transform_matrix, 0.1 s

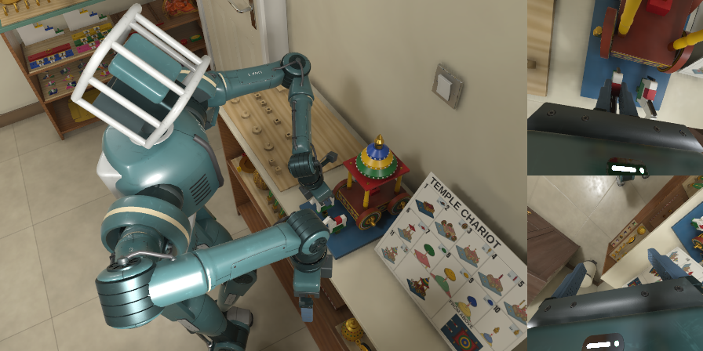R 392 -277 345, 0 0 -100, 0 100 0, 110. L 414 143 98, 29 19 -94, 55 -84 0, 14. Base. Camera 432 -731 1238, -14 64 -76, 99 11 -9
right matrix: -1.000 0.000 0.000 0.392 0.000 1.000 0.001 -0.277 0.000 0.001 -1.000 0.345; gripper: 0.110
left matrix: 0.787 0.545 0.288 0.414 0.510 -0.838 0.192 0.143 0.347 -0.004 -0.938 0.098; gripper: 0.014
base: 0.000 0.000 0.000

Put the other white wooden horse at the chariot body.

left matrix: 0.787 0.545 0.289 0.414 0.510 -0.838 0.192 0.142 0.347 -0.004 -0.938 0.095; gripper: 0.007
